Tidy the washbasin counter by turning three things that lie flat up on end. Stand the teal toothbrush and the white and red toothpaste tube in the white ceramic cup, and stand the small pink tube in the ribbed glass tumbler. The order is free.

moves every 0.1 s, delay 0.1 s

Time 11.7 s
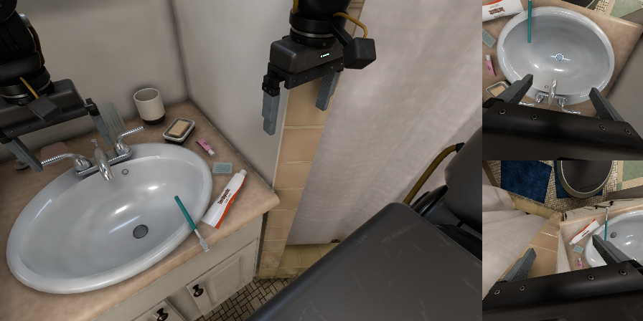C547 R522563332500600500417500444110e582473309 L420581327500600500417500444110e400508269 E466547

hold
E509491
E533469
E567437
E601405
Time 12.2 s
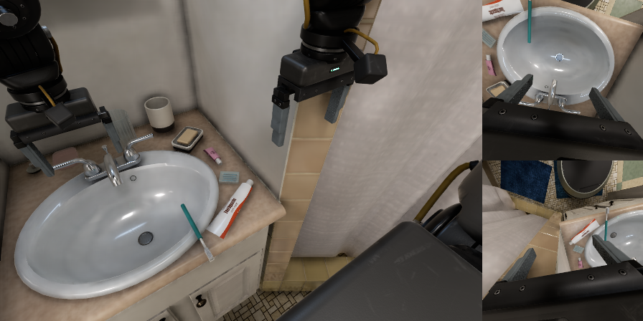C541 R533565327500600500412500453110e590475299 L431583334500600500412500453110e405510278 E472541

E625383
E633375
E625382
E602403
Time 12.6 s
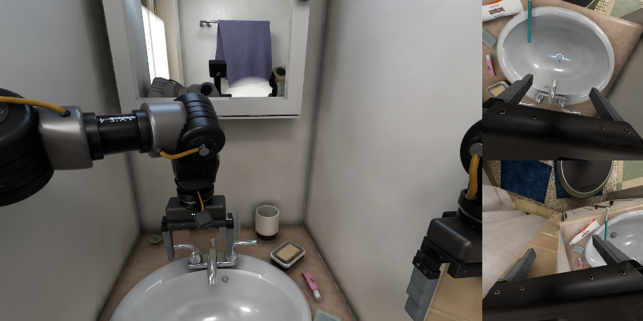C513 R579577294500600500400500505110e614487240 L494595352500600500400500505110e444522317 E503513

E567437
hold
hold
hold
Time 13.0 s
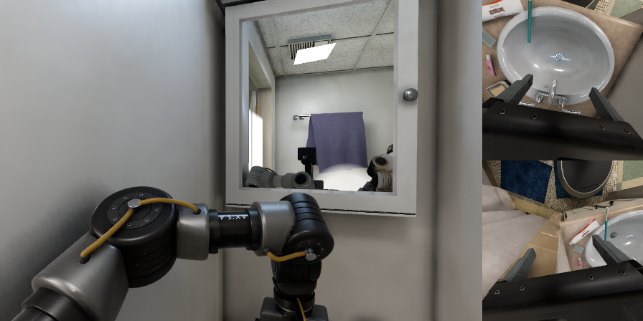C501 R592582275500600500404500528110e614492215 L523600350500600500404500528110e466527328 E516500

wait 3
E499501
E490513
E470539
E444574
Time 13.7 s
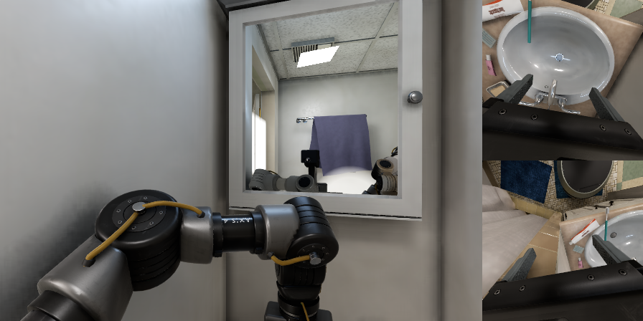C502 R592581276500600500403500526110e614492216 L522599351500600500403500526110e465527328 E515501

E419606
E403628
E399633
E407622
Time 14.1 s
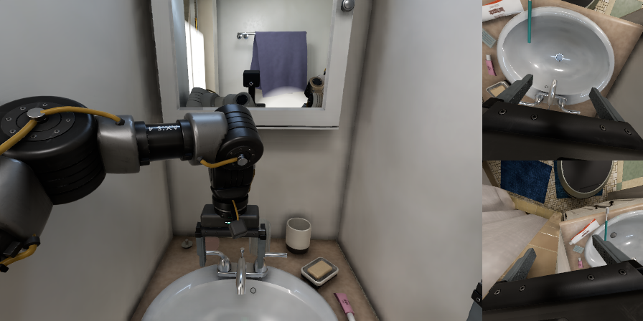C527 R571571303500600500400500493110e611481254 L480589351500600500400500493110e434516310 E496526

E427595
E455559
hold
hold
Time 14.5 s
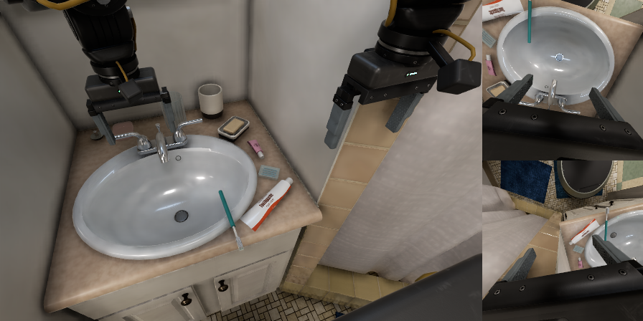C549 R544562324500600500407500464110e598473289 L444580342500600500407500464110e412507290 E479549

hold
hold
hold
hold
R510498491498500505460e529516499
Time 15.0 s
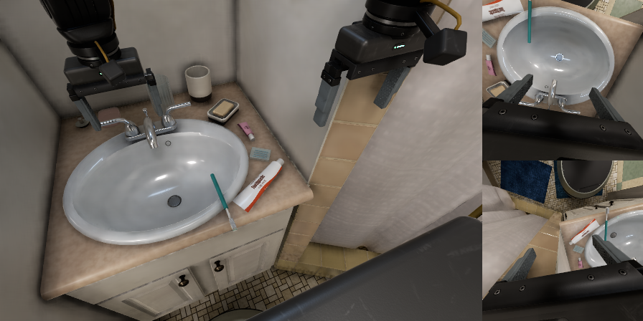C550 R543562325500600500407500462110e597472291 L442580342500600500407500462110e411507289 E478550

R522497483497501509460e555531493
R538497482496503514460e572545482
R549499487495505515460e571551472
R552501493494506516473
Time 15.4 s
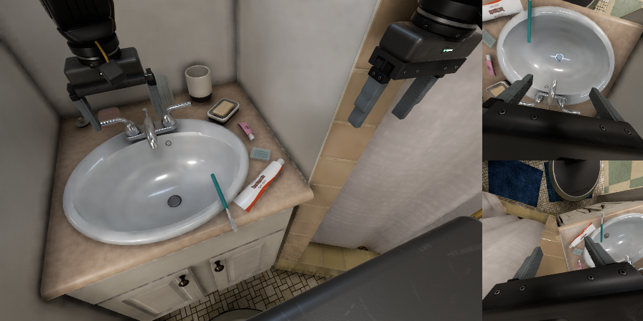C550 R556561319482598495408482466067e623489285 L442580342500600500407500462110e410507289 E478550

R549503497494507515500e552557473
R542507499495507513500e536543470
R534510498497506511500e523528468
R520507498499503507500e511513478
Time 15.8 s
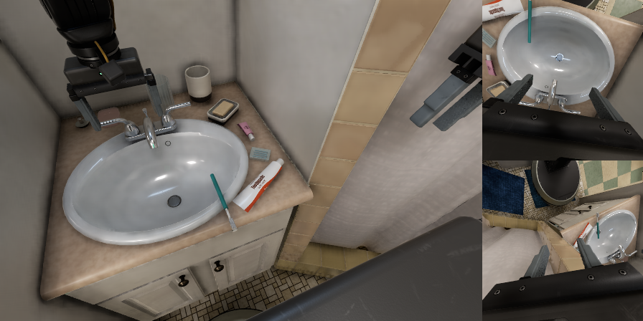C550 R574563318462592491411461477055e640509273 L442580342500600500407500462110e411507289 E478550

hold
R501500500
hold
hold
